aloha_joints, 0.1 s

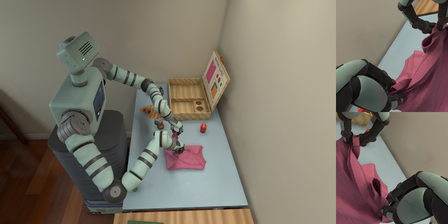R joints 43 52 -37 113 71 -87 60, 502 -179 161, -1 0 -100, 93 36 -1, 1, tips 14 35 103, 17 48 105, 4 48 105. L joints 64 20 -55 95 62 -102 88, 503 -46 160, -1 0 -100, -95 30 1, 1, tips 14 -34 103, 17 -48 104, 4 -47 104. Torso joints 277. Base. Camera 421 -772 1042, 3 72 -70, 100 -2 2
[1.110, 0.344, -0.963, 1.662, 1.074, -1.774, 1.541, 0.02, 0.014, -0.034, 0.103, 0.017, -0.048, 0.104, 0.004, -0.047, 0.104, 0.756, 0.910, -0.649, 1.977, 1.240, -1.515, 1.049, 0.01, 0.014, 0.035, 0.103, 0.017, 0.048, 0.105, 0.004, 0.048, 0.105, 0.277, 0.000, 0.000, 0.000]

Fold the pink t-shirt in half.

[1.121, 0.336, -0.959, 1.602, 1.055, -1.720, 1.489, 0.00, 0.014, -0.046, 0.098, 0.017, -0.040, 0.101, 0.004, -0.045, 0.103, 0.776, 0.888, -0.652, 1.918, 1.233, -1.492, 1.009, 0.00, 0.014, 0.047, 0.098, 0.017, 0.038, 0.101, 0.004, 0.044, 0.103, 0.277, 0.000, 0.000, 0.000]
